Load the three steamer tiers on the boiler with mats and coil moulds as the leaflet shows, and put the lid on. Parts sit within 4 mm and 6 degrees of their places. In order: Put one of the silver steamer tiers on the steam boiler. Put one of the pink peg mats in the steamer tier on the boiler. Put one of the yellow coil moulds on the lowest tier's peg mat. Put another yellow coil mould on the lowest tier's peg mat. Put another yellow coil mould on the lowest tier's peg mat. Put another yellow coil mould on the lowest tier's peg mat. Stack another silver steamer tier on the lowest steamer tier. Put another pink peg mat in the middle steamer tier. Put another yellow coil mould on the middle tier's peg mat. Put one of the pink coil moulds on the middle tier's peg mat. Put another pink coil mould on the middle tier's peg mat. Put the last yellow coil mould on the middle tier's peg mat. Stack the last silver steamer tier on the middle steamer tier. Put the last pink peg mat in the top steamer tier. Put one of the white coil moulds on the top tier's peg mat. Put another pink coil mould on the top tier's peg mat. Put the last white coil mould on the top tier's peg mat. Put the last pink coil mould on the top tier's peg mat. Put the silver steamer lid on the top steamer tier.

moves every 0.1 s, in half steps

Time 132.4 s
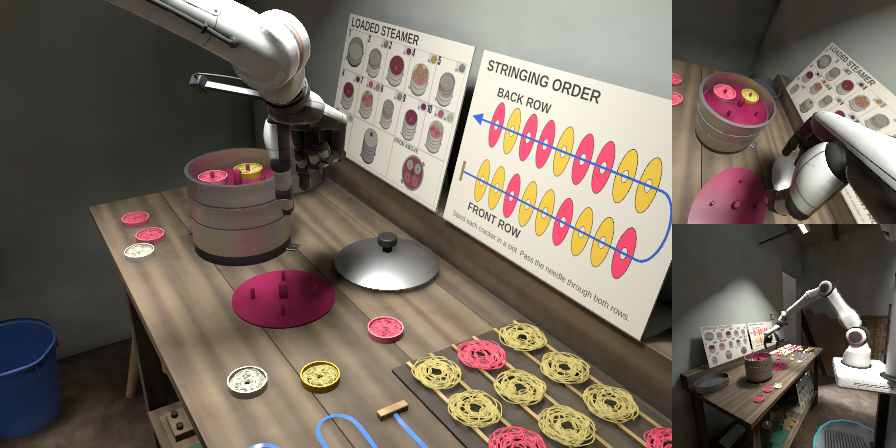C527 R479607494500600501528500596043t521522677i521611678m509562605r486557594l469556584e386499432

R566532428
R566534428
R564538429
R563542431
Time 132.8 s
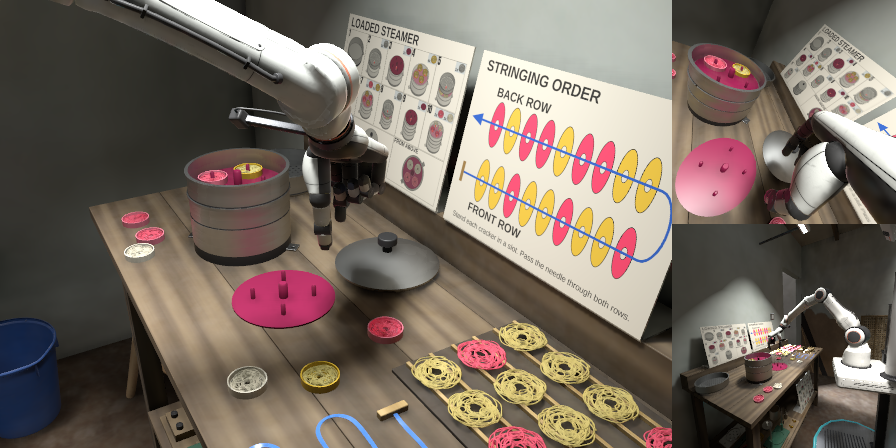C527 R494615478499600500527500596043t521522677i521611678m509562605r486557594l469556584e398507427

R560548435
R558554438
R550560443
R543566452
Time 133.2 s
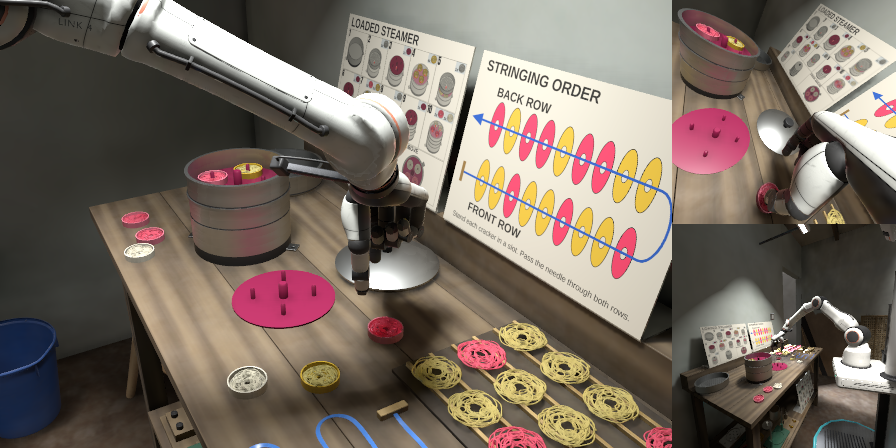C527 R507627465499600500527500596043t521522677i521611678m509562605r486557594l469556584e410520423

R532564466
R516554481
R506532493
hold
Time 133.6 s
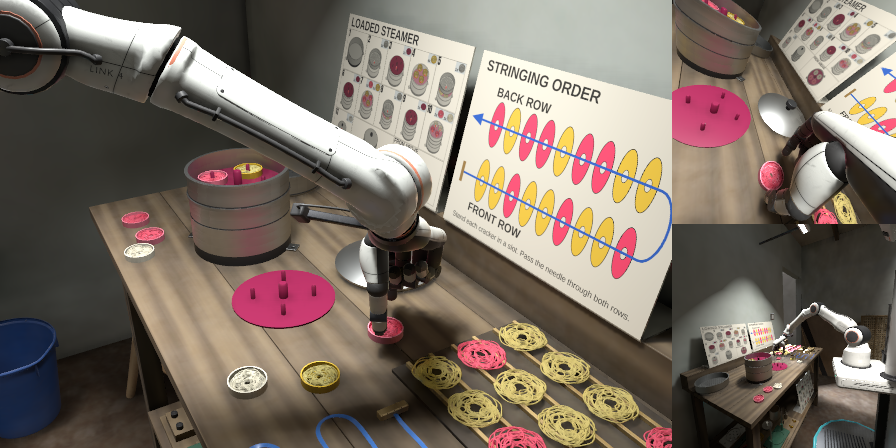C527 R512639460499600500528500596043t521522677i521611678m509562605r486557594l469556584e416529421

R498498502
hold
hold
hold
hold
